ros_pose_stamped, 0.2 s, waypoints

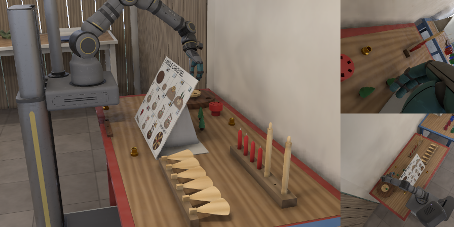R 514 -27 171, -16 -4 -99, 19 -98 1, 37, tips 13 15 105, 20 64 105, 6 64 106. Base. Camera 19 -1608 594, 22 92 -34, 97 -24 -2
pose: {position: {x: 0.5142, y: -0.0270, z: 0.1707}, orientation: {x: 0.992, y: 0.095, z: -0.082, w: 0.015}}
gripper: {position: 0.0367}
thumb: {thumb_x: 0.0129, thumb_y: 0.0148, thumb_z: 0.1046}
index: {index_x: 0.0203, index_y: 0.0642, index_z: 0.1054}
middle: {middle_x: 0.0058, middle_y: 0.0641, middle_z: 0.1056}
base: {forward: 0.0000, left: 0.0000, turn_left: 0.000}

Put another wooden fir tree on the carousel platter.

pose: {position: {x: 0.5132, y: -0.0705, z: 0.1342}, orientation: {x: 0.993, y: 0.030, z: -0.113, w: 0.004}}
gripper: {position: 0.0370}
thumb: {thumb_x: 0.0130, thumb_y: 0.0146, thumb_z: 0.1046}
index: {index_x: 0.0202, index_y: 0.0643, index_z: 0.1054}
middle: {middle_x: 0.0059, middle_y: 0.0642, middle_z: 0.1056}
base: {forward: 0.0001, left: 0.0001, turn_left: 0.000}
